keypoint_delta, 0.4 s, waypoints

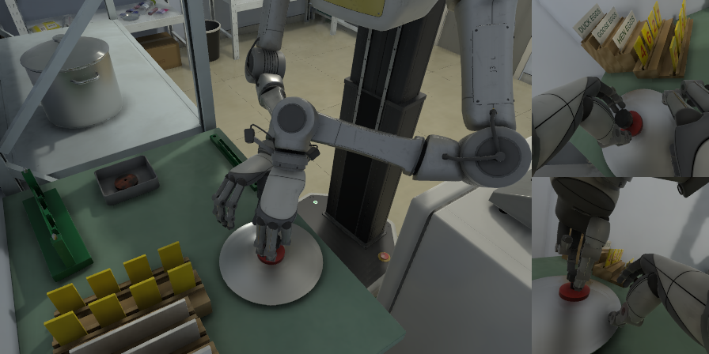R -49 589 529, -16 81 -56, -73 -48 -49, 61, tips 12 13 134, 25 90 136, 6 89 135, -11 90 131. L 9 568 463, 0 100 0, 24 0 97, 47, tips 13 -19 134, 26 -82 136, 6 -82 135, -11 -43 71. Base. Camera 1476, 0 66 75, 100 0 0

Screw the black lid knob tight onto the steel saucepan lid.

R500504501506505502493496495t499491500r500500500 L499500500500500495502500504t501497500i500504500m500502500r500500500 B500500500
